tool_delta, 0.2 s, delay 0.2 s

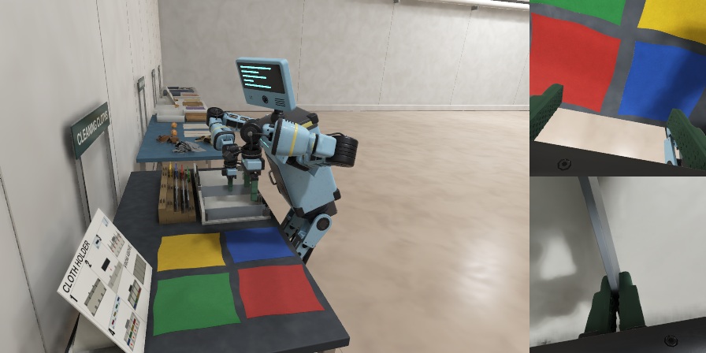R -159 658 1603, -1 100 0, 25 0 -97, 5. L -34 432 1042, 0 100 0, -24 0 97, 110. Base. Camera 743, 1 34 94, 100 -4 0

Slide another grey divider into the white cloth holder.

R500500504500500500495 B500500500
